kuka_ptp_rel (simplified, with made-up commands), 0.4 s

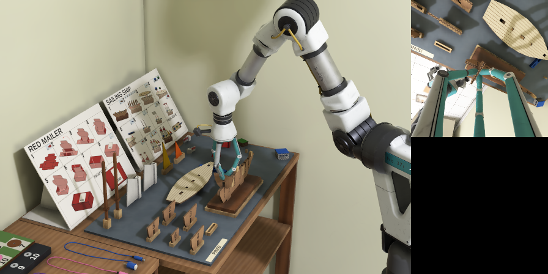R joints 161 13 112 127 19 33 -116, 249 -562 143, -9 -6 -99, -83 -54 11, 0, tips 0 -11 198, 4 2 199, -4 2 199. Torso joints 307. Base. Camera 1321 961 1118, -50 -76 -41, -84 54 1

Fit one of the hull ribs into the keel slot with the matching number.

PTP_REL {A1 -0.45, A2 1.72, A3 0.85, A4 0.37, A5 0.20, A6 -2.26, A7 0.03}
GRIP(10.6)
